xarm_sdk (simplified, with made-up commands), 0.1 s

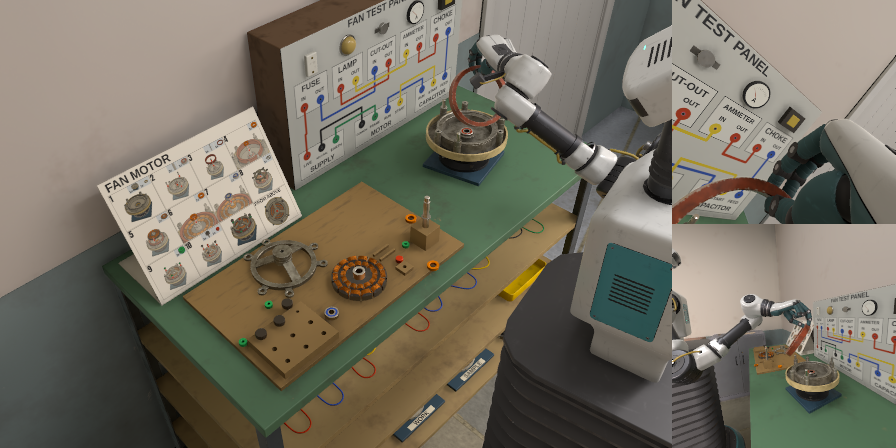R 541 -504 288, 51 -39 -76, 61 -46 64, 3, tips 17 36 124, 23 54 125, 5 54 124, -10 43 56, -22 41 51. Base. Camera -77 830 1098, 46 -58 -67, -80 -60 -4
arm.set_servo_cartesian([541.4, -503.7, 288.4, 139.8, 0.3, 52.6])
arm.set_gripper_position(29)
arm.move_thumb(16.5, 35.6, 124.1)
arm.move_index(23.0, 54.0, 124.5)
arm.move_middle(4.9, 53.7, 123.9)
arm.move_ring(-9.8, 43.0, 56.2)
arm.move_little(-21.7, 41.3, 51.1)
base.move(0.0, 0.0, 0.0)

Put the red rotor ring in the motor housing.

arm.set_servo_cartesian([550.6, -509.9, 273.3, 146.2, 0.0, 52.6])
arm.set_gripper_position(0)
arm.move_thumb(23.4, 77.8, 99.0)
arm.move_index(19.6, 35.8, 115.5)
arm.move_middle(5.0, 37.7, 114.2)
arm.move_ring(-10.0, 42.4, 56.0)
arm.move_little(-21.3, 41.3, 51.0)
base.move(-0.1, 0.3, 0.0)
